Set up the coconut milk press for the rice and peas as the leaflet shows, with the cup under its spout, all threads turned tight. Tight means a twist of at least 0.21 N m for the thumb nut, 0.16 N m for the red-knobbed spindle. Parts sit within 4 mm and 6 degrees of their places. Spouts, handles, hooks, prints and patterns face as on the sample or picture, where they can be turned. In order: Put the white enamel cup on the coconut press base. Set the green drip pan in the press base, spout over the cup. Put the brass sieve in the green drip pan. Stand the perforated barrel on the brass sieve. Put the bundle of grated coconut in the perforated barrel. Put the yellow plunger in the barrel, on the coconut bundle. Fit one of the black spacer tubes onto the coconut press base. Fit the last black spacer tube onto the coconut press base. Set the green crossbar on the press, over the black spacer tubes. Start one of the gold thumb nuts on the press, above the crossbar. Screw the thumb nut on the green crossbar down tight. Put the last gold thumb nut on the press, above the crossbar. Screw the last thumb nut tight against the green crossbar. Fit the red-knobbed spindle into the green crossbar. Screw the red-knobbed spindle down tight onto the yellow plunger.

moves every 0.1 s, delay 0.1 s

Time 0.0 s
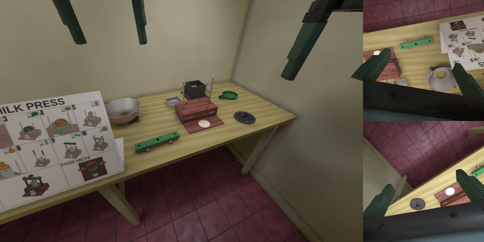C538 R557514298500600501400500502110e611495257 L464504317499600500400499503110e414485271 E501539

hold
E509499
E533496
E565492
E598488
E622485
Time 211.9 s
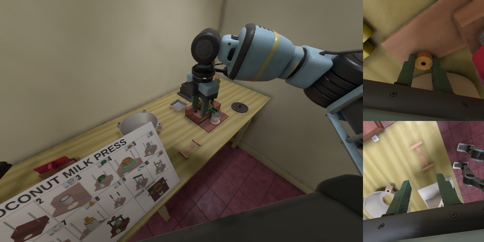C545 R514571338500600501549501413046e584526309 L300634224523597499502500600028e355549201 E488545

hold
L500486500
L501471500
L502456501
L503445503
L504438506
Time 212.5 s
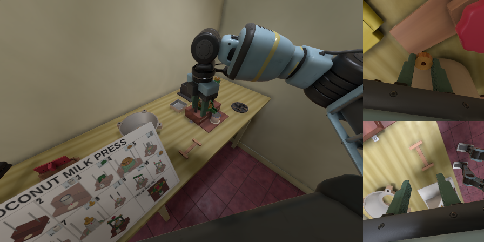C545 R514571338500600501549501413046e584526309 L301619224522598499502500600028e355543194 E488545

L506437510
L512441521
L518447532
L524454542
L528461547500500498500
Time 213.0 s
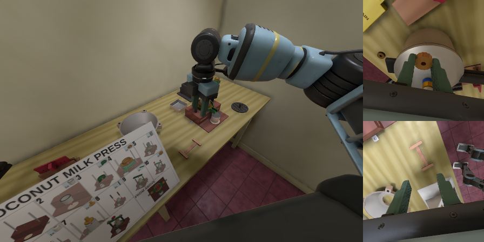C545 R514571338500600501549500413046e584526309 L307586235521598500502500600028e356538187 E488545

L530465549
L532470550
L535479552
L538488553e498499528
L540494553e499498529
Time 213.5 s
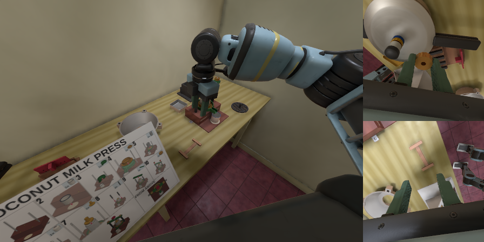C545 R514571338500600501549500413046e584526309 L325571263523597499502500600028e354538200 E488545

L541497553500500500500e501498531
L543498551e502499534
L544496550e504499537
L545496549e506498538
L546497548
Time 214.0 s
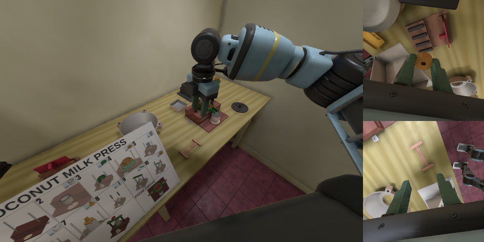C545 R514571338500600501549501413046e584526309 L349568291522597499502501600028e355537218 E488545

L547497546
L549496545
L550497544
L550497543
L552497541
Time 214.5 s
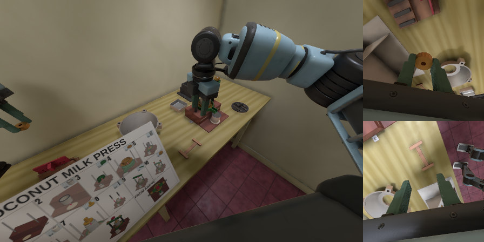C545 R514571337500600501549501413046e584526308 L376566316522597499502501600028e363535240 E488545

L553497540
L554497539
L554498537
L552501533
L547505529
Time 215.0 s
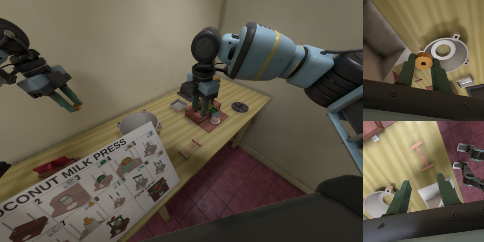C545 R514571337500600501549500413046e584526308 L406565337522597499502501600028e379533263 E488545

L535509522
L523510514
L511506506
L503502501
hold
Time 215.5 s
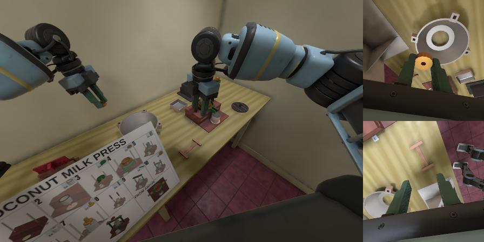C545 R514571337500600501549500413046e584526308 L420569346522597499502500600028e391534273 E488545

hold
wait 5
B501498497
B506493488
B511487475
B516480462
